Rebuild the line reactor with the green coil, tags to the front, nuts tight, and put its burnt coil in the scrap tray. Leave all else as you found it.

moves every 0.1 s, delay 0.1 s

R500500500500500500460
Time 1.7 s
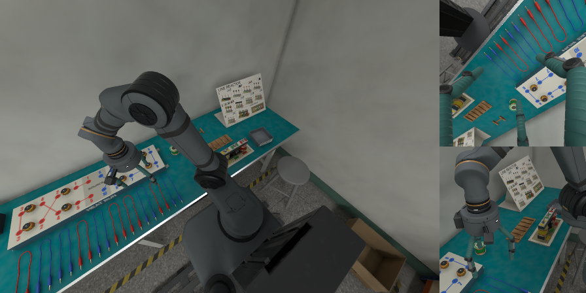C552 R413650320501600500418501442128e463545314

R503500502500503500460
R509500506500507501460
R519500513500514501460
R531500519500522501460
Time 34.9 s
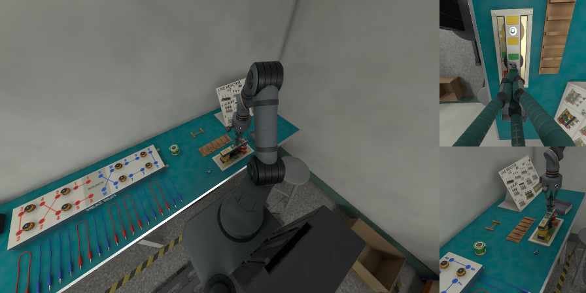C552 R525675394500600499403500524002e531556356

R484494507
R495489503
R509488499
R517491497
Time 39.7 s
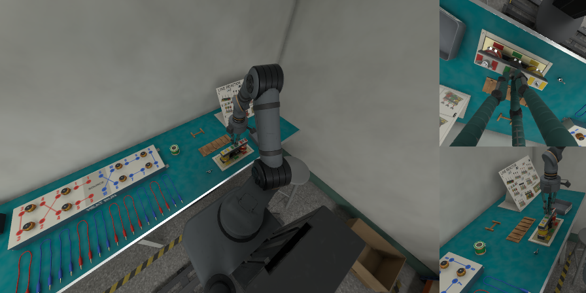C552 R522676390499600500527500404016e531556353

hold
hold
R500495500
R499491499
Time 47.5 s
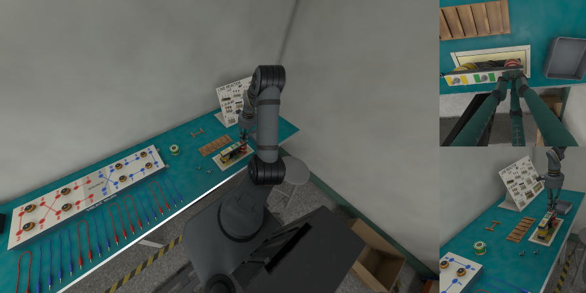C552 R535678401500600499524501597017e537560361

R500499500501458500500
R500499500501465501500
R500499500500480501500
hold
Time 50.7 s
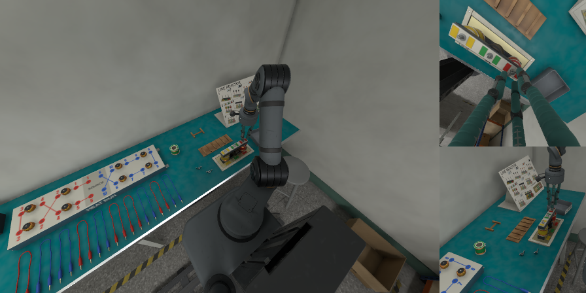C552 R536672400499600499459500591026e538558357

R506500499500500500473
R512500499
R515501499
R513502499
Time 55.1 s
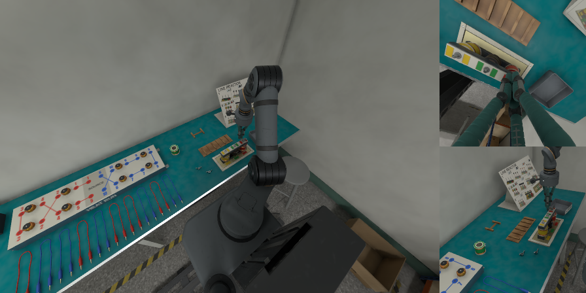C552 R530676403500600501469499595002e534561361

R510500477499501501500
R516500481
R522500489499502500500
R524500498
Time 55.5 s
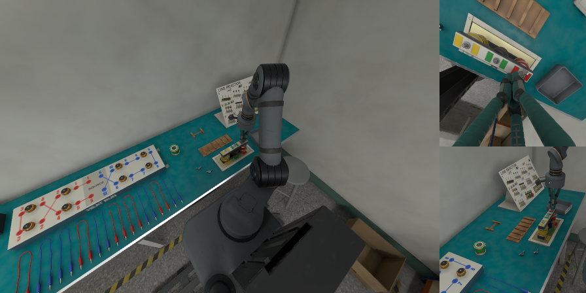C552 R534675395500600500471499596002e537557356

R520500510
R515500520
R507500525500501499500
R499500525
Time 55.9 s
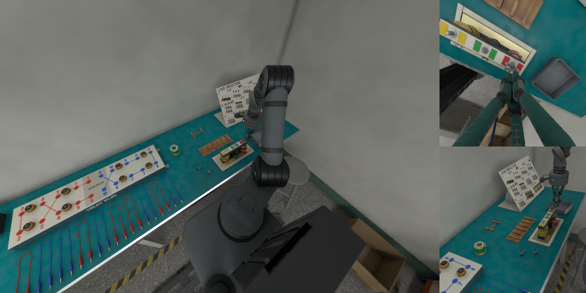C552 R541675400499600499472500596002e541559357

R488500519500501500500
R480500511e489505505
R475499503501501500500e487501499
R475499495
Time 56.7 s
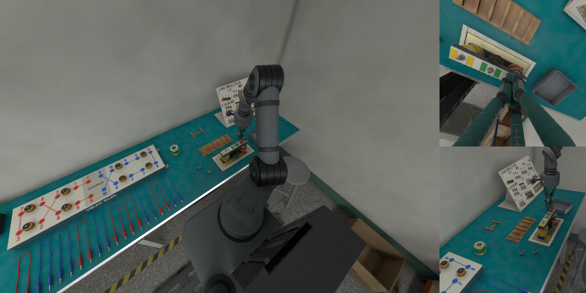C552 R529675400500600501474499597002e534559358

R519500482499501500500
R522499488499501500500
R515494493499501500500
R507490496
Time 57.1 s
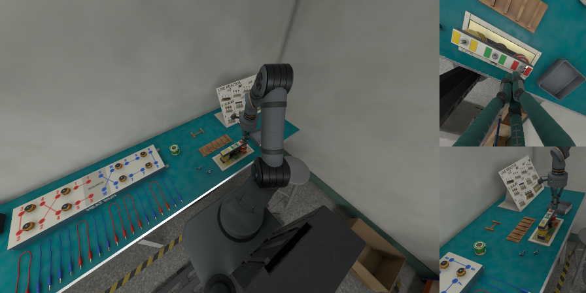C552 R536674394499600500475500597002e538557354

R506489499
R508491502
R506495503
R503498502
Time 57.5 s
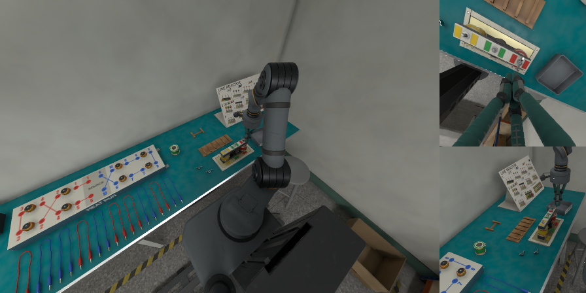C552 R539670394500600500476500597002e540555352

hold
R500500500
hold
hold
R497500506500501500536
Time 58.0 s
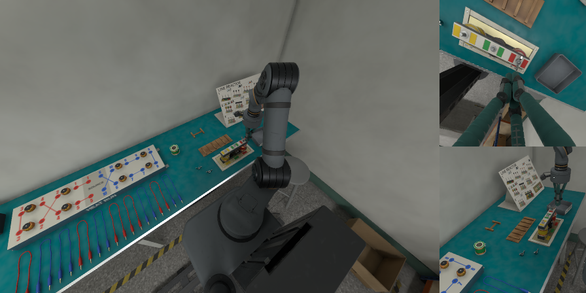C552 R540670394500600500476500597002e541555351

R493500512
R491503516500502500500
R491508516500502500500
R495515510
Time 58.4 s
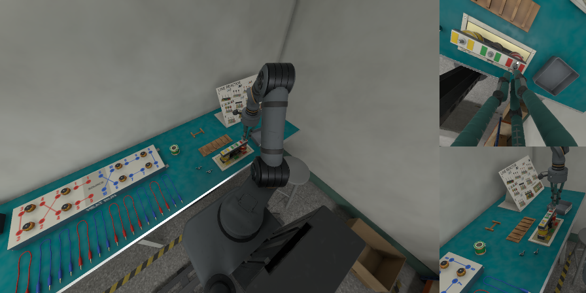C552 R537670398500600499478500597017e539556355

R498519504
R500513500501501500500
hold
R500500499
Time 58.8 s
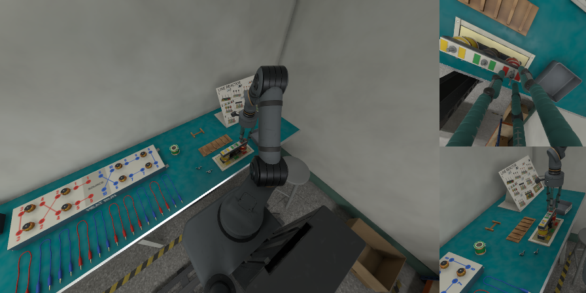C552 R536677401500600499479500598038e538560359

hold
R500500500500500500462
hold
hold
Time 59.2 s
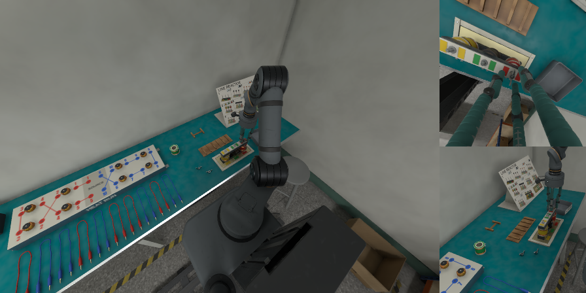C552 R536677401500600500479500598037e538560359

hold
hold
R500500501
hold
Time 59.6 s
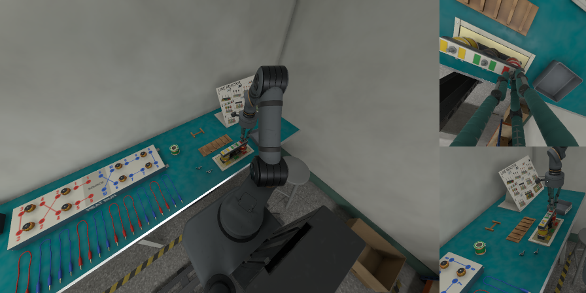C552 R536677401500600500479500598018e538560359

hold
R500500501500497500500
R500499501500483499500
R500499501501467499500
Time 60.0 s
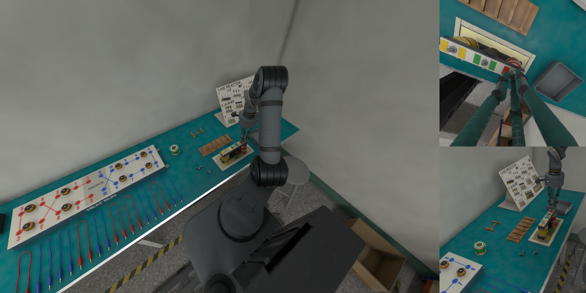C552 R536677401499600499478501598017e538560360

R500498501501456499500
R499497501501450499500
R499496501501447500500
R499496501500446500500
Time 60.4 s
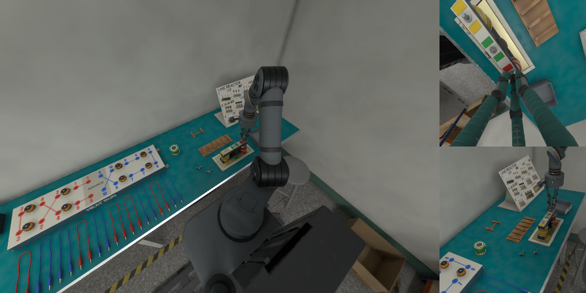C552 R536677400500600499426500567016e538561359

R499495500501446499500e502501495
R499495500501446500500
R499495500501446500500
R499495499501448500500
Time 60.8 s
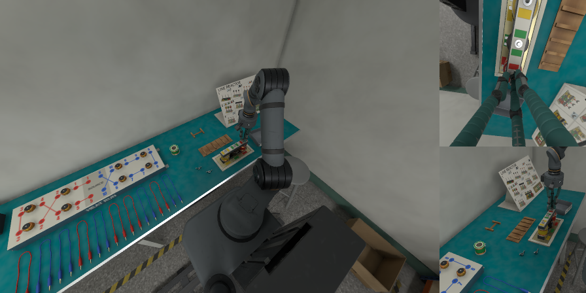C552 R535677400500600499400500493016e539562358

R499497499500453500500
R500501499500460500500
R500502499500476500500
hold
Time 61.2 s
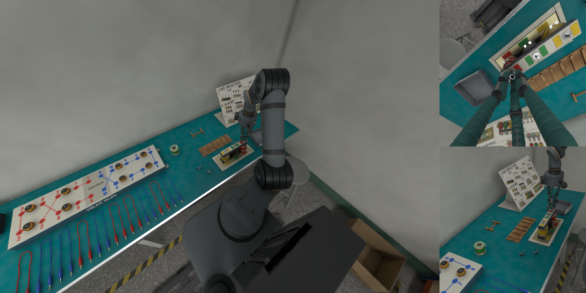C552 R535676401500600500429500430016e539561357

hold
hold
R500495500
R500491501499501500500
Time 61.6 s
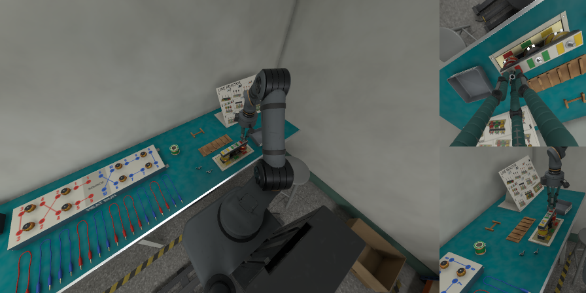C552 R535676401499600500434500425016e539561357

R499490508499505500500
R497492519500511500500
R495497533500518499500
R493504542500524499500
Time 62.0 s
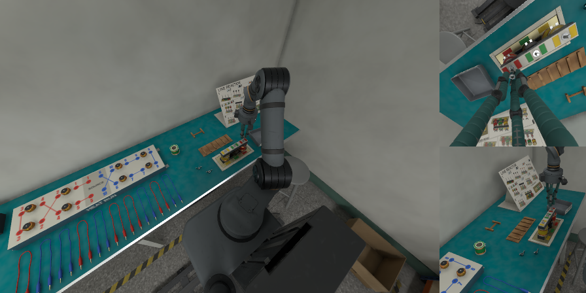C552 R535672405499600500428499431016e538561359

R492513546501526500500
R492520546501527500500
R494529540501527500500
R495538532502527500500
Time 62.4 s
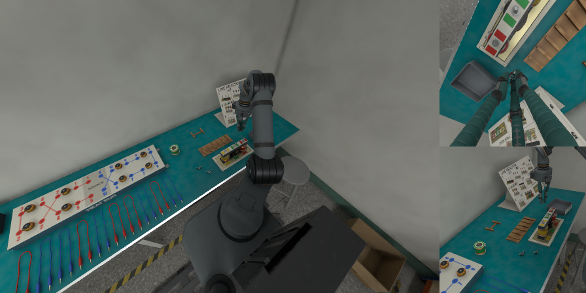C552 R531677423499600498407499462016e534573373

R497544523502527499500
R498544515502525499500e497539515
R499537508502520500500e500528508
R500527503502514501500e502519505
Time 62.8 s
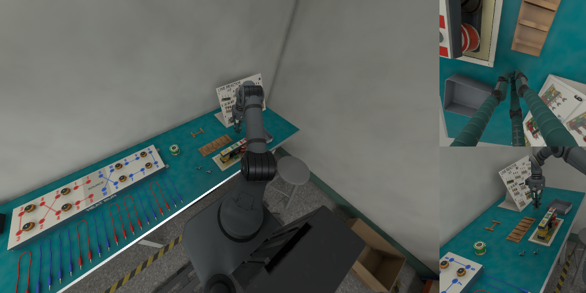C552 R530694433500600498400500501016e531591383

R500517501501508500500
R500511500
R500505500
hold
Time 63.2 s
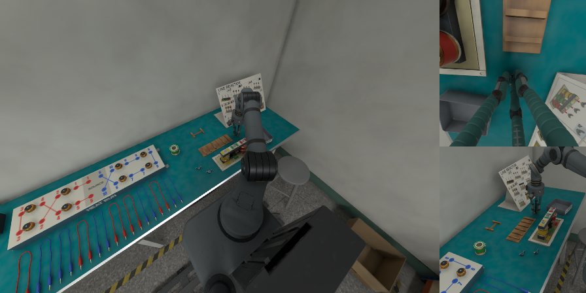C552 R529703434500600500401500515016e531598385

hold
hold
R500501500500500500540
R500501500500500500540
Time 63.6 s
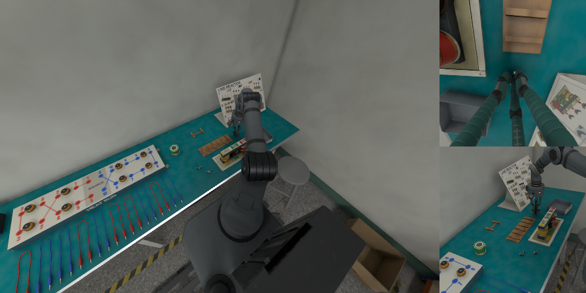C552 R530703434500600500401500515016e531598384

R500500500500500500540
R500500500500500500539
R500500500
hold
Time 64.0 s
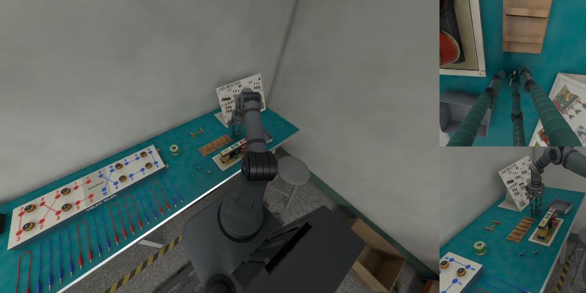C552 R530704434500600500401500515042e531598384

hold
hold
R500498500
R500490500
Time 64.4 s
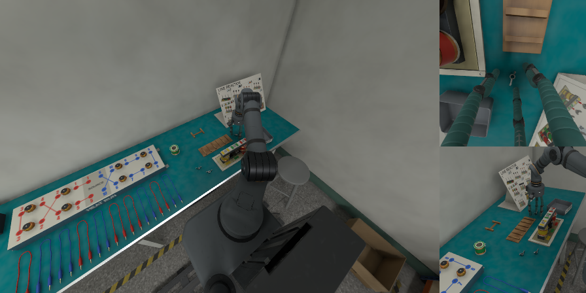C552 R530704434500600500401500515064e531598385

R500481499500498500500
R500473498500491500500
R499467497500484500500
R498461490499477500500
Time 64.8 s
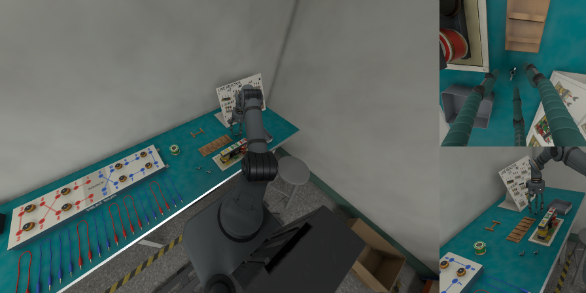C552 R530696434500600500400500509064e531592383

R497458483499472500500
R496461473500471500500
R495467464499471500500
R493476457499471500500
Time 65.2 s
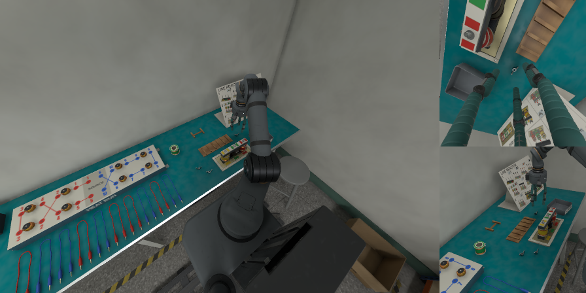C552 R528679427500600501404500471064e532576375

R492485454499471500500
R492493451499471500500
R492497451498471500500
R492499453498473500500
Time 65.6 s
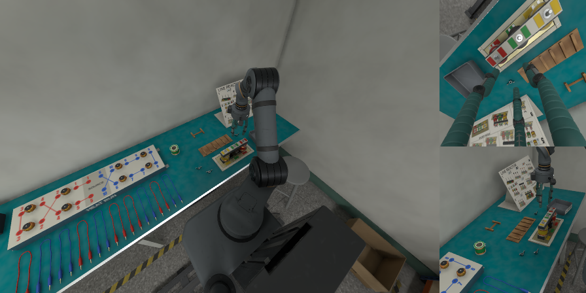C552 R525671408500600501426501433064e533561360

R493500459499476500500
R495501471499483500500
R497501483499490500500
R499501492499495500500
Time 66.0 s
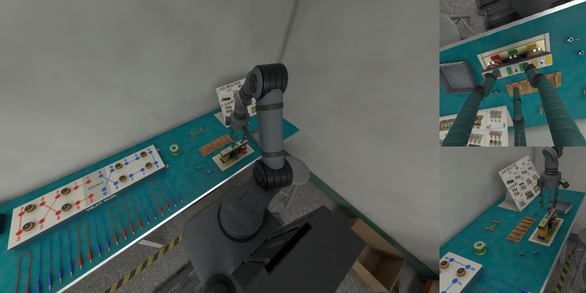C552 R523671391500600501454501411064e533555350

R499500497
R500500499499500500500
hold
hold
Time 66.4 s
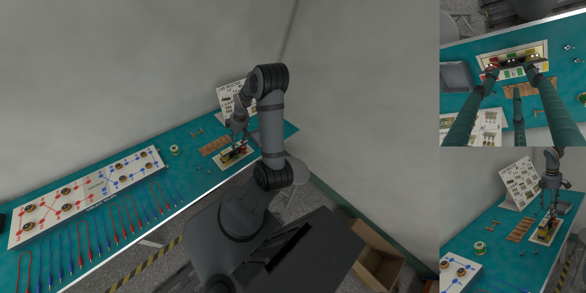C552 R522671388500600500458500409064e532554348

hold
R499504500
R499508499e500506503
R500514499e501509504
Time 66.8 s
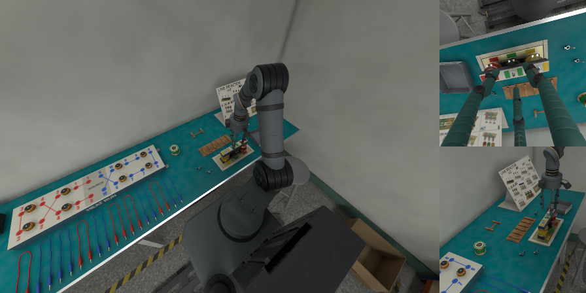C552 R522672388500600500458500409064e532555349

R501519500
R500521500
R499520500
R500516500
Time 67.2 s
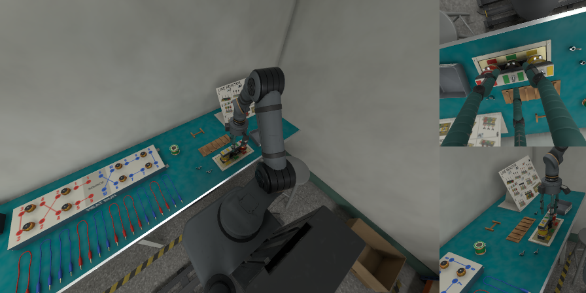C552 R522679388500600500458500409064e532559352

R501512499
R500506499
R500502500
hold
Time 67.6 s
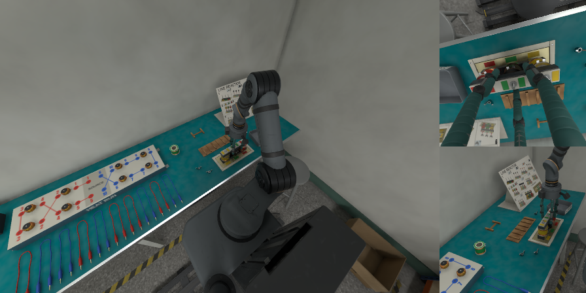C552 R522685388500600500458500409064e531562355

hold
R500500500500501500460
R500500500500501500460
R500500500500500500460
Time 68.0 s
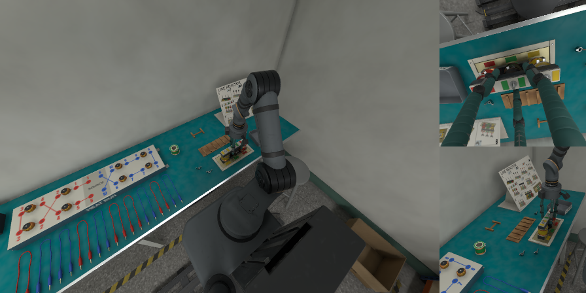C552 R522685388500600500457500410062e531562355

R500500500500500500460
R500500500500500500460
R500500500500500500490
R500500500500500500490
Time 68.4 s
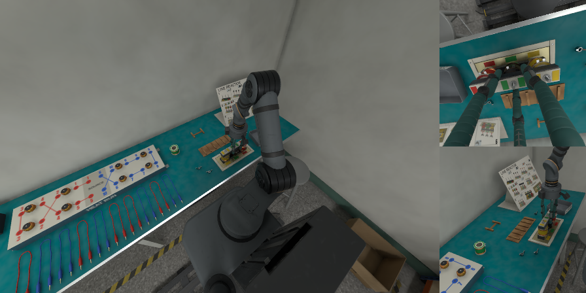C552 R522685388500600500458500409052e531562355

R500500500500500500490
R500498500
R500495500
R500491500
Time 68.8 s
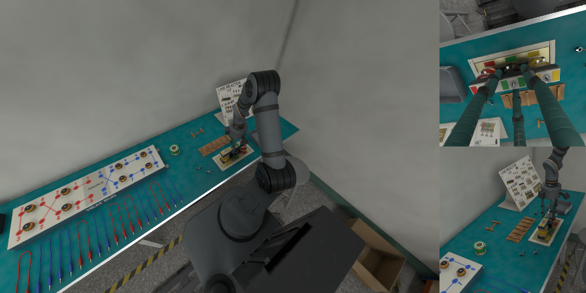C552 R522685388500600500458500409052e531562355

R500485500
R500483500
R500483500
R500480500
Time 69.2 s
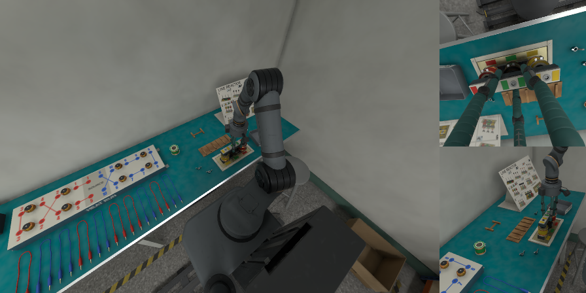C552 R522680388500600500458500409052e532560353

R500480500
R497484501
R492487505
R484490511
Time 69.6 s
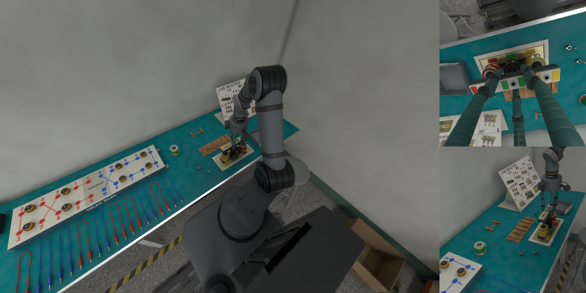C552 R521674389500600500458500409052e532556350

R476495517
R469499521
R465503524
R464507525
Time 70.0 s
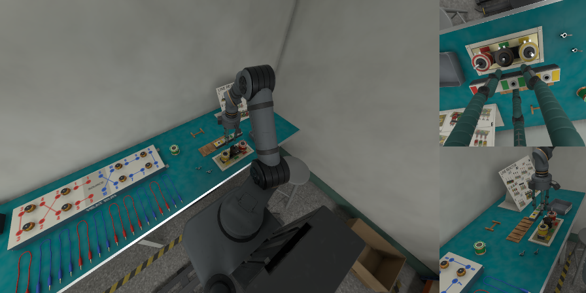C552 R510673396500600499458499409052e526558354

R466512524
R469518521
R474525517
R481529513
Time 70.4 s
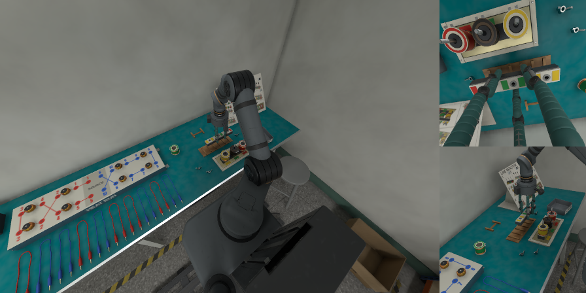C552 R496681406500600499458499409052e514567364

R489528508
R495522503
R499512500
R500504499
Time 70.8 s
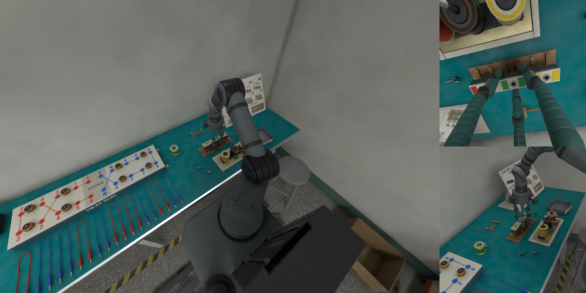C553 R492694409500600499458499409052e508576371

R501500500
R501498499
Re503502498
hold
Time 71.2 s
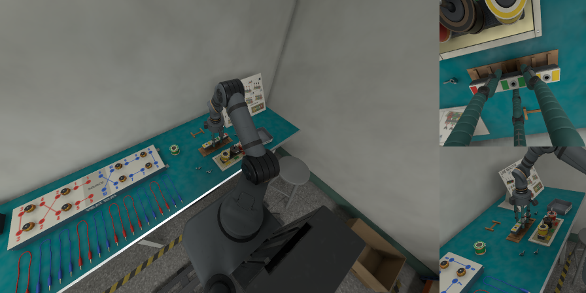C553 R492695409500600500458500409052e508578371

hold
hold
R500499499
R500502498
R500505498
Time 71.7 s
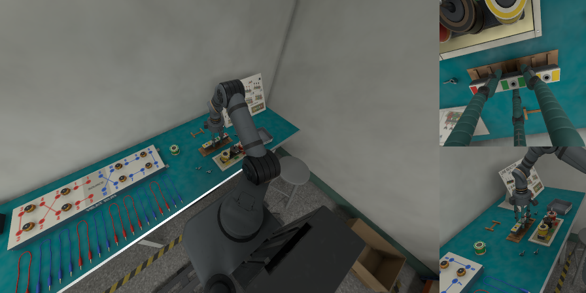C552 R492695409500600500458500409052e509578371

R500507499
R500507499
R501506499
hold
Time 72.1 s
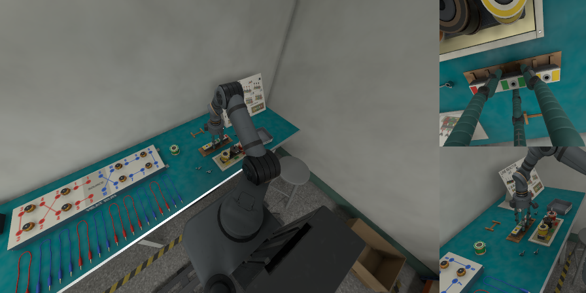C552 R492699408500600499458500409052e508581372

R500498500
hold
hold
R500501500500500500516
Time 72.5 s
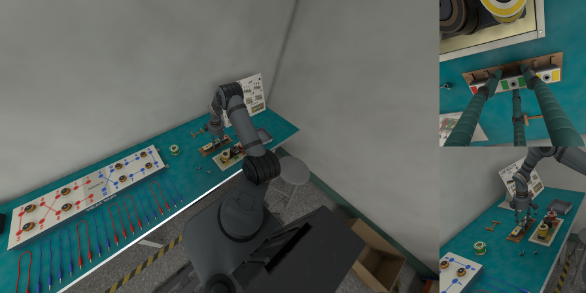C552 R492700409500600500458500409052e508582373

hold
hold
hold
hold
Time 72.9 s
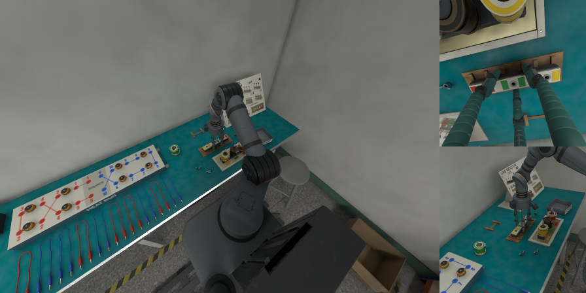C552 R492701409500600500458500409063e508582373

hold
R500498499
R500493500
R501488500
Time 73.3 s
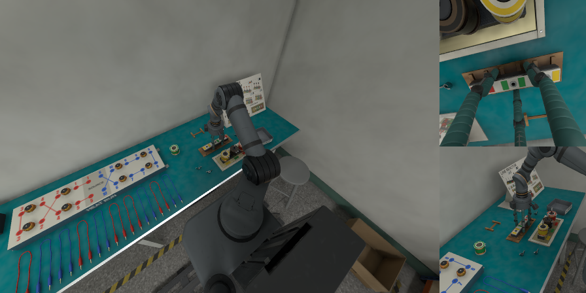C552 R492700409500600500458500409068e508582373

R501484500
R501477499
R503469498
R510464493
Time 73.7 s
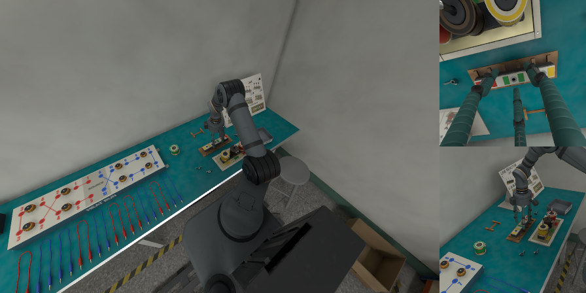C552 R492693409500600500458500409068e509577371

R520461488
R529465482
R537474478e531477474
R541484476
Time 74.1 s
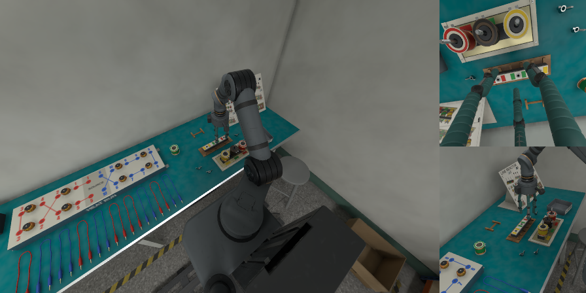C552 R500677404500600500458500409068e516564362

R541491475
R533496479
R521499487
R511501493
